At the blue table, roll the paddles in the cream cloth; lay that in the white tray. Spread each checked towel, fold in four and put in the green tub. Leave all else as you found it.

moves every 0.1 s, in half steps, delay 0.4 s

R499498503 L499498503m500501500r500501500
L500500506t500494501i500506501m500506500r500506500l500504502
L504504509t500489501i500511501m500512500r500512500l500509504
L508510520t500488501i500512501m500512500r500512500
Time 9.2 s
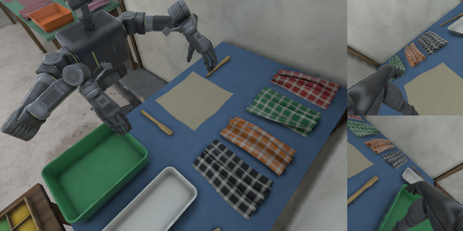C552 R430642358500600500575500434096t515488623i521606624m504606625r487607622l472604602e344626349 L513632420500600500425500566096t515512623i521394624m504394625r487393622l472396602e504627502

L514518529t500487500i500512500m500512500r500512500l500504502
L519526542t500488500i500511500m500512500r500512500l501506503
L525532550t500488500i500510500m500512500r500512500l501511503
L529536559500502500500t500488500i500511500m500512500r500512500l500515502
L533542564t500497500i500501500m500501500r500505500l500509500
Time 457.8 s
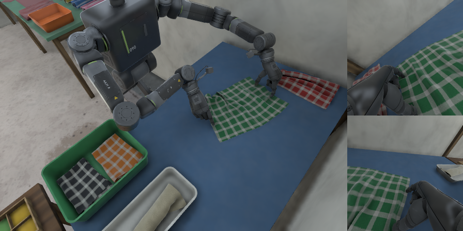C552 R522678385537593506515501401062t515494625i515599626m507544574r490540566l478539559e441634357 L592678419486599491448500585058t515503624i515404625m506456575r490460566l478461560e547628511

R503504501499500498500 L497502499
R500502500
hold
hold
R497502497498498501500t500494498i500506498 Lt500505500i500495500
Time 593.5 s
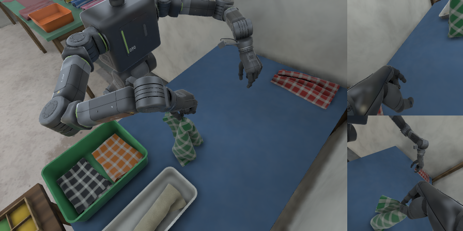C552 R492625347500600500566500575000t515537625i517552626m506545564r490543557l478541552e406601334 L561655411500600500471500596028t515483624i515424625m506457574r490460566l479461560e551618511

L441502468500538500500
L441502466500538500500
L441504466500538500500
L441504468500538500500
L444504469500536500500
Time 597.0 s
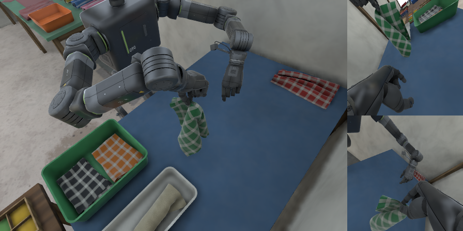C552 R502609350500600500566500575000t515537625i517552626m506545564r490543557l478541552e420592337 L542657397500600500536500593028t515483624i515424625m506457574r490460566l479461560e551621495

R564494530 L550496516500492500500
R562496530 L547496515500492500500
R562496529 L545496514500494500500
R556494526 L543498515500494500500
R549494523 L536498513500494500500
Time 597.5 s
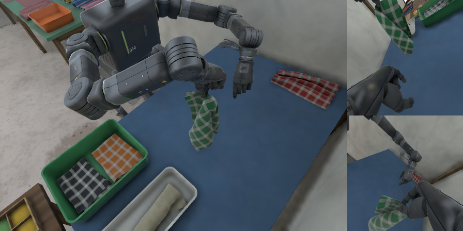C552 R516608356500600500566500575000t515537625i517552626m506545564r490543557l478541552e434589342 L554657400500600500530500596028t515483624i515424625m506457574r490460566l479461560e551620498

R541496520 L528498510
R529496514 L520496507499498498500
R518498508 L512496504499498498500
R506498504
L500498500
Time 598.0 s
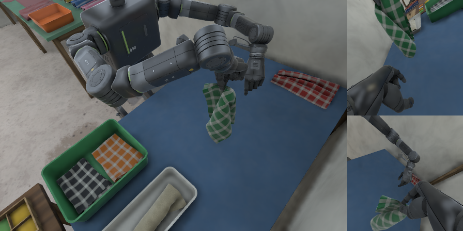C552 R530608362499600500566500575000t515537625i517552626m506545564r490543557l478541552e447586350 L565657403499600500524500597028t515483624i515424625m506457574r490460566l479461560e551619499

hold
hold
hold
hold
L496498500
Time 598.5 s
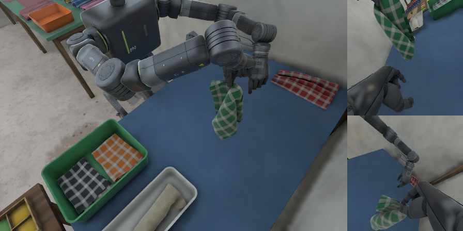C552 R534608364500600500566500575000t515537625i517552626m506545564r490543557l478541552e449586352 L568657404500600500523500597028t515483624i515424625m506457574r490460566l479461560e551619499

R495496498 L495498498
L495496498
hold
hold
hold
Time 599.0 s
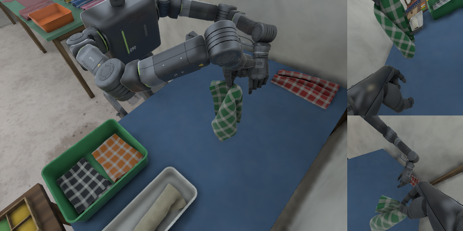C552 R534608364500600500566500575000t515537625i517552626m506545564r490543557l478541552e449586352 L568657404500600500523500597028t515483624i515424625m506457574r490460566l479461560e551619499

hold
hold
hold
hold
hold
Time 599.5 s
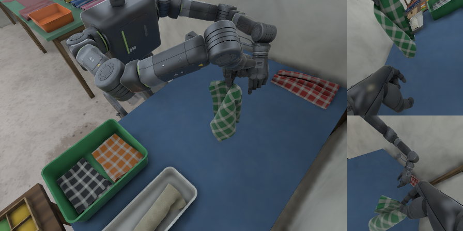C552 R534607363500600500566500575000t515537625i517552626m506545564r490543557l478541552e449586352 L567657404500600500523500597028t515483624i515424625m506457574r490460566l479461560e551619499

hold
hold
hold
hold
hold
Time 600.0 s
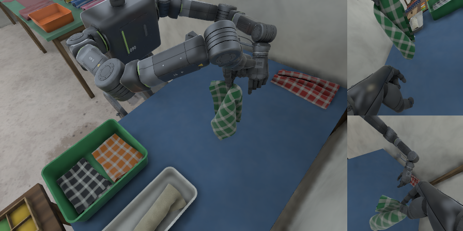C552 R534607363500600500566500575000t515537625i517552626m506545564r490543557l478541552e449586352 L567657404500600500523500597028t515483624i515424625m506457574r490460566l479461560e551619499

hold
hold
hold
hold
hold
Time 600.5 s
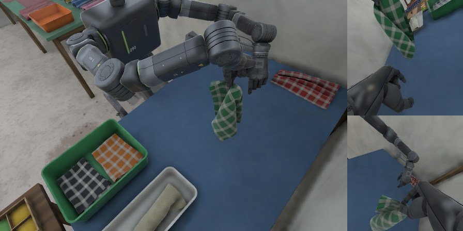C552 R534607363500600500566500575000t515537625i517552626m506545564r490543557l478541552e449586352 L567657404500600500523500597028t515483624i515424625m506457574r490460566l479461560e551619499

hold
hold
hold
hold
hold
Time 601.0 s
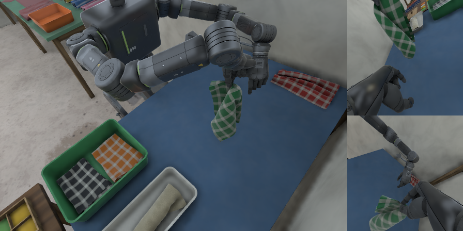C552 R534607363500600500566500575000t515537625i517552626m506545564r490543557l478541552e449586352 L567657404500600500523500597028t515483624i515424625m506457574r490460566l479461560e551619499

hold
hold
hold
hold
hold
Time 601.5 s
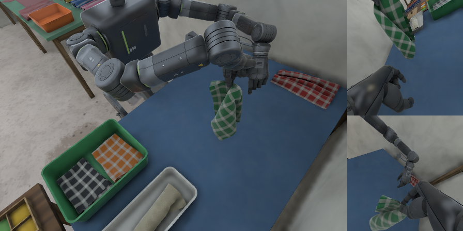C552 R534607363500600500566500575000t515537625i517552626m506545564r490543557l478541552e449586352 L567657404500600500523500597028t515483624i515424625m506457574r490460566l479461560e551619499

hold
hold
hold
hold
hold
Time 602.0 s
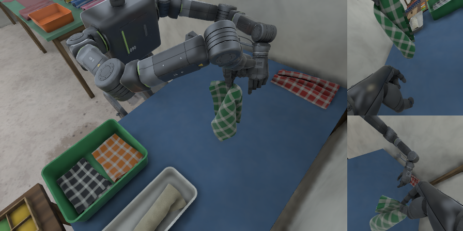C552 R534607363500600500566500575000t515537625i517552626m506545564r490543557l478541552e449586352 L567657404500600500523500597028t515483624i515424625m506457574r490460566l479461560e551619499

hold
hold
hold
hold
hold
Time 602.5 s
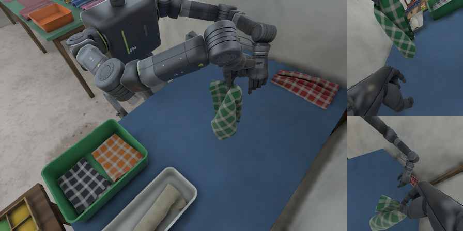C552 R534607363500600500566500575000t515537625i517552626m506545564r490543557l478541552e449586352 L567657404500600500523500597028t515483624i515424625m506457574r490460566l479461560e551619499

hold
hold
hold
R496500502
R490508506
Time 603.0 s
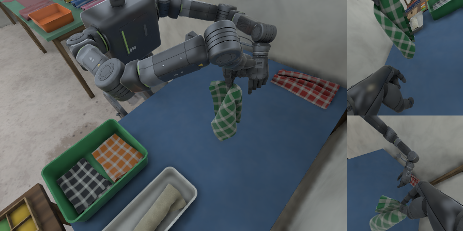C552 R534607363500600500566500575000t515537625i517552626m506545564r490543557l478541552e449586352 L567657404500600500523500597028t515483624i515424625m506457574r490460566l479461560e551619499

R483520511e481514484
R473534518e468522474
R467542525
R463548531
R461550531
R456554535
R451556540
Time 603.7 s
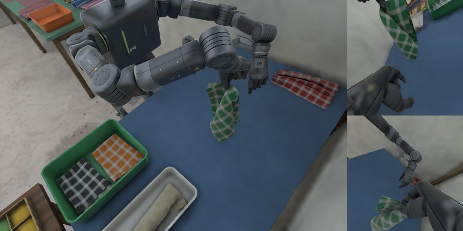C552 R530614367500600499566500575000t515537625i517552626m506545564r490543557l478541552e444590348 L567657404500600500523500597028t515483624i515424625m506457574r490460566l479461560e551619499

R450558540
R451560540
R451562540e459532484
R451562540
R450564540
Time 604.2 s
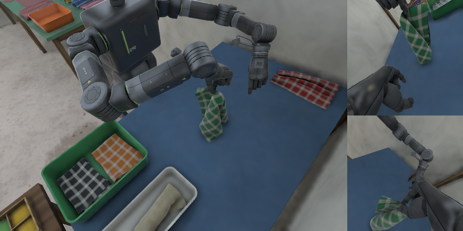C552 R520627376500600499566500575000t515537625i517552626m506545564r490543557l478541552e434600342 L567657404500600500523500597028t515483624i515424625m506457574r490460566l479461560e551619499

R451566540
R455564538
R458562535
R462562533 L498498501
R463566531500502500500
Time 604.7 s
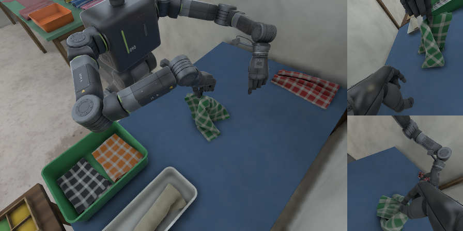C552 R509643386500600499566500575000t515537625i517552626m506545564r490543557l478541552e424608339 L567657404500600500523500597028t515483624i515424625m506457574r490460566l479461560e551619499

R465568530e474530500
R464570528500504500500e474528500
R468566526
R472558522500504500500
R479542517
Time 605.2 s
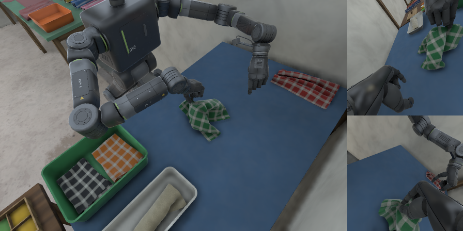C552 R500659394500600500567500574000t515537625i517552626m506545564r490543557l478541552e417616338 L567657404500600500524500597028t515483624i515424625m506457574r490460566l479461560e551619499

R486528512
R492514506
hold
hold
hold
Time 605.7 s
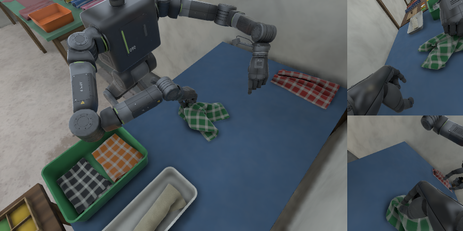C552 R494672398500600500569500573000t515537625i517552626m506545564r490543557l478541552e413622339 L567657404500600500523500597028t515483624i515424625m506457574r490460566l479461560e551619499

hold
hold
R500498500
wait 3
R492496512
R483494522
R473492535500498500500
R470494536
R471498536500496500500
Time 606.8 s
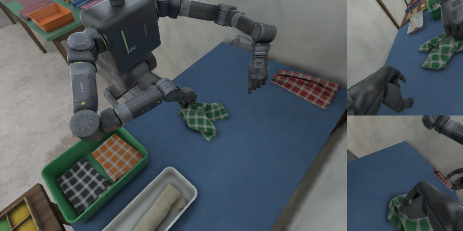C552 R494673399500600500569501573000t515537625i517552626m506545564r490543557l478541552e413622339 L567657404500600500523500597028t515483624i515424625m506457574r490460566l479461560e551619499

R474502530
R478504526
R478506526502498499500
R482506520
R488506514
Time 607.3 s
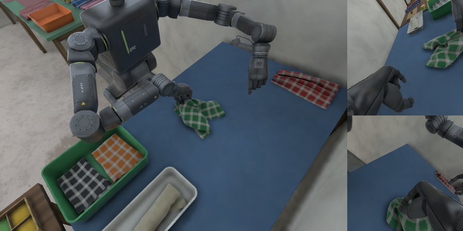C552 R489672406500600499567501574000t515537625i517552626m506545564r490543557l478541552e413624340 L567657404500600500523500597028t515483624i515424625m506457574r490460566l479461560e551619499

R492502508
hold
R498498501
hold
hold
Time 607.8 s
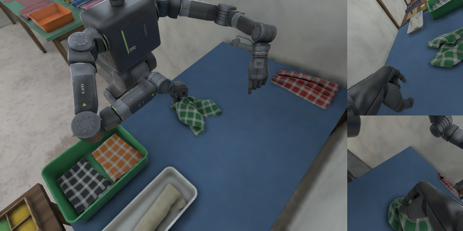C552 R485674411500600500566500575000t515537625i517552626m506545564r490543557l478541552e412626340 L567657404500600500523500597028t515483624i515424625m506457574r490460566l479461560e551619499

Rt501508498i501493498m500500501r500500501
Rt501497499i500506500m500499504r500499504l500500502
Rt501485499i499519500m500498508l500500504
Rt500481500i498522500m500499508r500498507l500499503
Rt500484500i499518500r500499505l500499502
Rr500499503l500500502
Rr500500502l500500502
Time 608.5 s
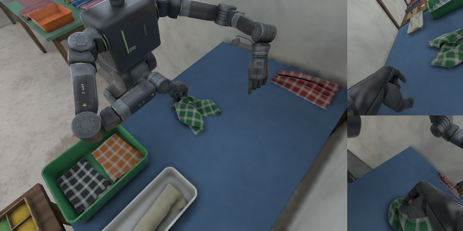C552 R485674411500600500566500575000t515536625i517554626m506544567r490542560l478541554e412626340 L567657404500600500523500597028t515483624i515424625m506457574r490460566l479461560e551619499

Rt500499500r500500501
hold
Rl501499501
hold
hold
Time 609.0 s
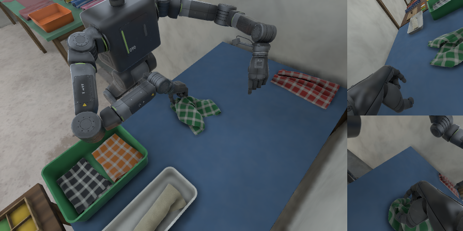C552 R485674411500600500566500575027t515517625i515576626m506543574r490540566l478540558e412626340 L567657404500600500523500597028t515483624i515424625m506457574r490460566l479461560e551619499

R498496501l500500501
hold
R497494499
R497492499
R497488499
R497484499
R496474495
R495460489500502500500
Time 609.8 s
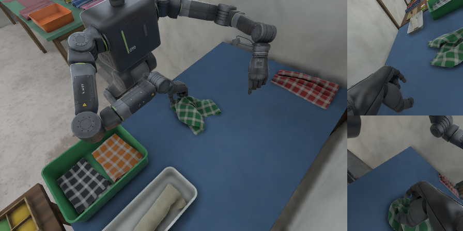C552 R485674411500600500566500575027t515517625i515576626m506543574r490540566l478539560e412625340 L567657404500600500523500597028t515483624i515424625m506457574r490460566l479461560e551619499

R497450486500504500500
R497450486500506500500e497466488
R496460491e498472490
R498478494
hold
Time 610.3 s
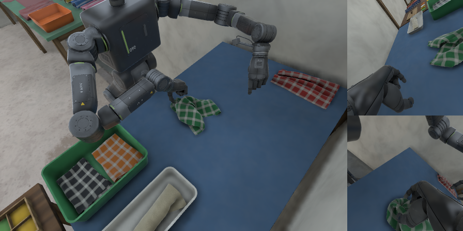C552 R484667410500600500567500574027t515517625i515576626m506543574r490540566l478539560e411622339 L567657404500600500523500597028t515483624i515424625m506457574r490460566l479461560e551619499

hold
hold
R497496493500502500500 L493498499500502500500t500498500i500502500
R495494483 L486498497500506500500t500496500i500503500r500500499
R493490466500506500500 L476498495500512500500t500499500i500501500r501500500
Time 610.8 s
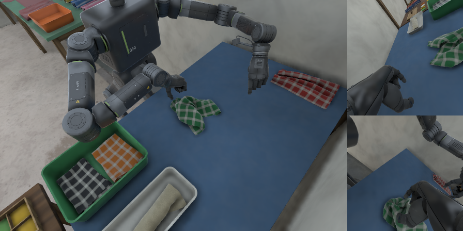C552 R484661408500600500569500573027t515517625i515576626m506543574r490540566l478539560e411618338 L567657404500600500523500597028t515483624i515424625m506457574r490460566l479461560e551619499

R490488454500508500500 L469500493500516500500t500497500i500502500r500500499
R489484442500510500500 L461500490500520500500t500501500i499500500r500500501
R490484435500510500500 L454500489500524500500
R493484430500510500500 L452500488500526500500t499501500i500499500e499498481
R494486429500510500500 L452502488500526500500
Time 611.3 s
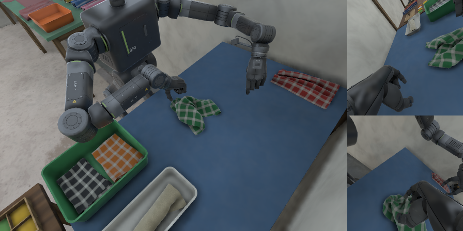C552 R483660402500600500571500570027t515517625i515576626m506543574r490540566l478539560e406616337 L564657403500600500530500595024t516480624i515426625m506457574r490460566l479461560e551620498

R499488434500510500500 L454500489500526500500
R502492441498508501500 L455504490500526500500
R509496444498508501500 L459504489500526500500
R515498446499508498500 L459508489500526500500
R520502444500508500500 L457512490500528500500
